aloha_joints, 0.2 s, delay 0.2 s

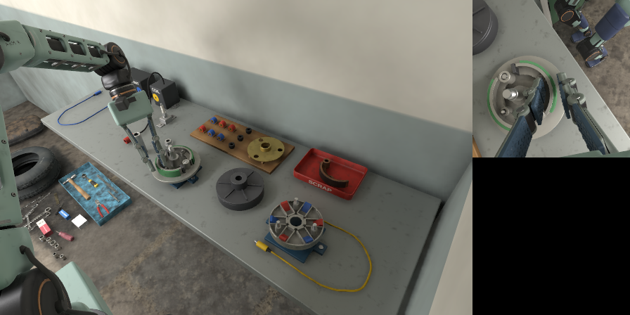R joints -70 49 -32 79 6 83 -38, 373 311 68, -11 -50 -86, -98 21 1, 22. Torso joints 332. Camera 164 -288 588, 47 57 -68, 71 -70 -10
[-1.217, 0.858, -0.554, 1.384, 0.108, 1.450, -0.666, 0.16, 0.332]

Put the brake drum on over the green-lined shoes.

[-1.231, 0.762, -0.592, 1.384, 0.068, 1.523, -0.723, 0.16, 0.332]
